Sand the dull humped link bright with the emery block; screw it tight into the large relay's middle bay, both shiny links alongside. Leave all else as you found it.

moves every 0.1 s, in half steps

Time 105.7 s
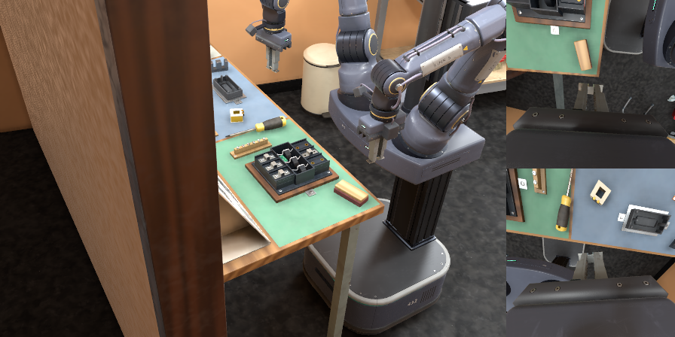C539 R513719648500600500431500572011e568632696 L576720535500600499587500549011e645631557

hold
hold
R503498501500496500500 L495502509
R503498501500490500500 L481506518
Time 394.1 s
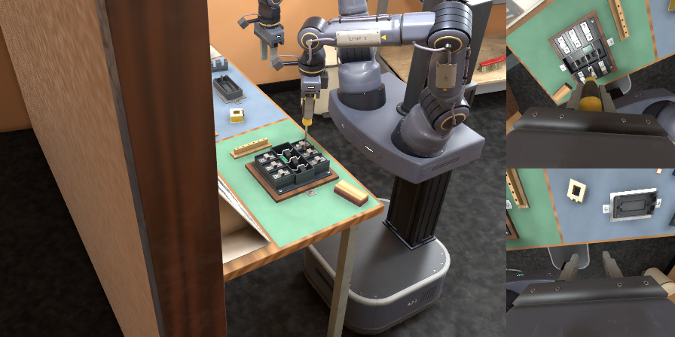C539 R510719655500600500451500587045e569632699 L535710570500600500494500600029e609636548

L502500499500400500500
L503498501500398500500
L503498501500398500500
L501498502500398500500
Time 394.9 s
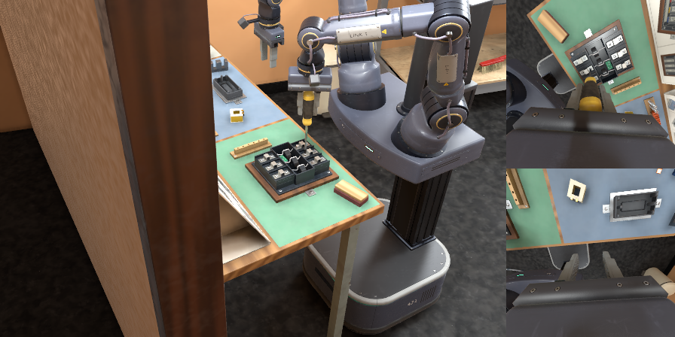C539 R510719655500600500451500587045e569632699 L535710571500600500400500496029e609633555

L500498500500398500500
L500498500501406502500
L503498501500442500500
L503498501500480500500
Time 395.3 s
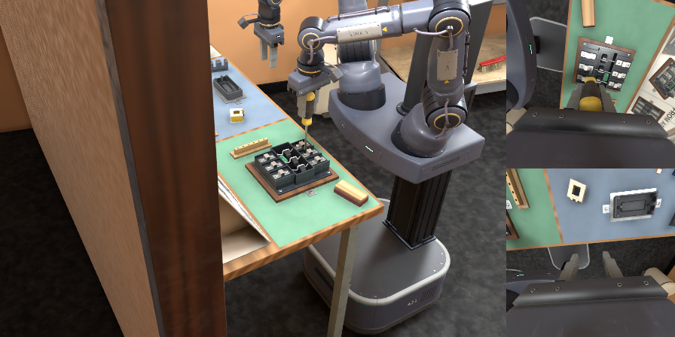C539 R510719655500600500451500587045e569632699 L535710571500600500422500437029e609632558

L502498499
hold
L502500499
L503506501
L504512500500508500500e496504491
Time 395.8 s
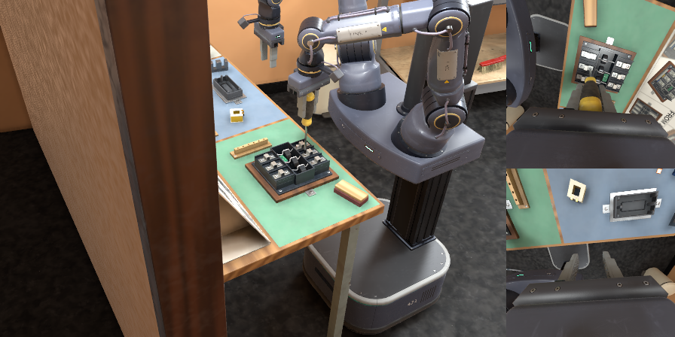C539 R510719655500600500451500587045e569632699 L535711571500600500423500436029e609632558

L504508499500544500500
L504504499500584500500
L504504499500602500500
L504504499500606500500
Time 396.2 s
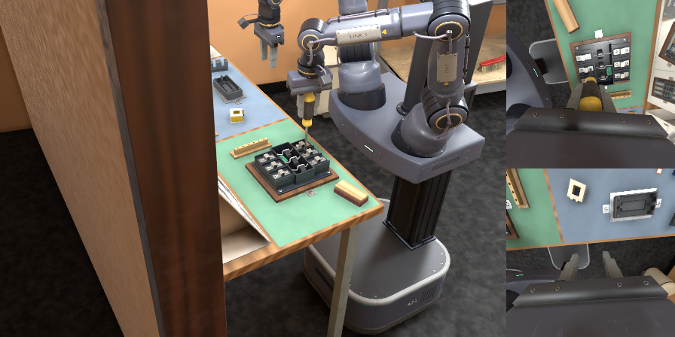C539 R510719655500600500451500587045e569632699 L535711571500600501401500483029e609633555

L504504499498604501500
L504504499498604501500
L503504497498606501500
L503504497500608500500
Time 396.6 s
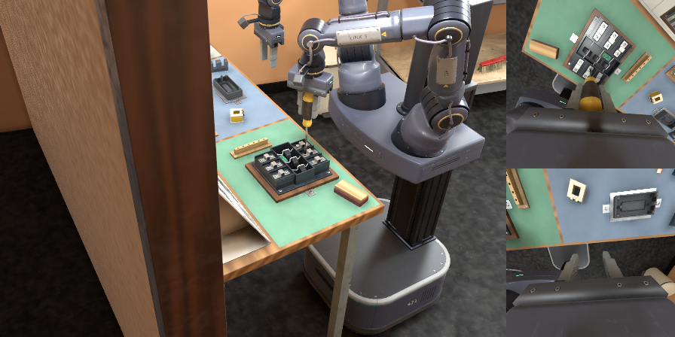C539 R510719656500600500451500587045e569632699 L535711571500600500419500559029e609634552

L503504497498606501500
L501504497498604501500e496510478
L501504497498606501500
L500504496501608502500
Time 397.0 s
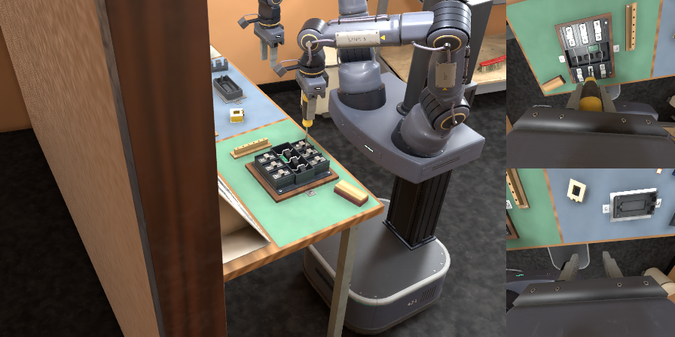C539 R510719656500600500451500587045e569632699 L535711571501600500486500599029e608636548

L501504497501604502500
L499504498499606503500
L500504500499608503500
L499504498501610502500
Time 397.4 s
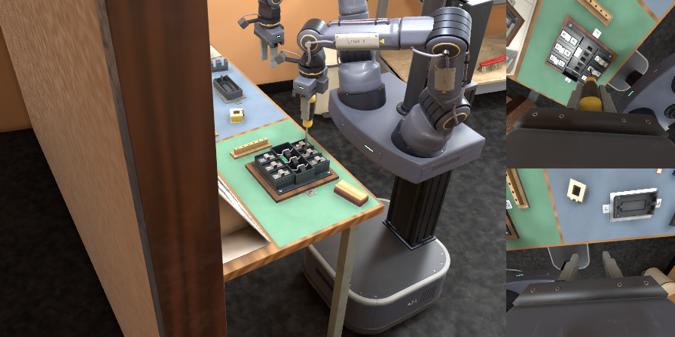C539 R510719655500600500451500587045e569632699 L535711570501600500559500580029e607638544

L500504500501608502500
L500504500501604502500e492518475
L501504502501580502500
L501504502501554502500
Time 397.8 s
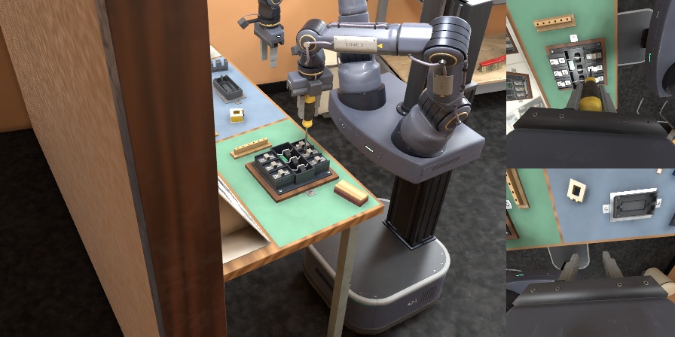C539 R510719655500600500451500587045e569632699 L535711570501600500597499525029e606641540

L501504502501544502500
L501504502501542502500
L501504502501542502500
L503498501500486500500
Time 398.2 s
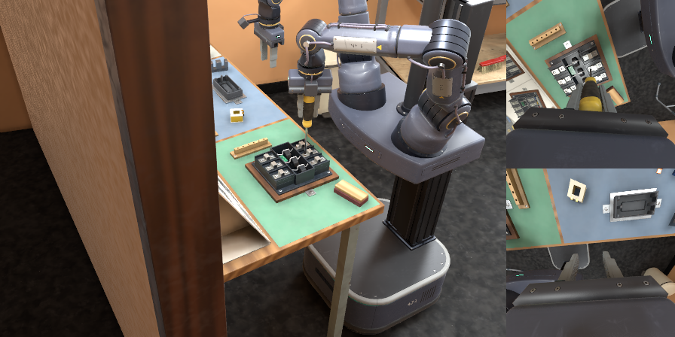C539 R510719655500600500451500587045e569632699 L535711570500600500600500498029e606642539

hold
hold
hold
hold
hold
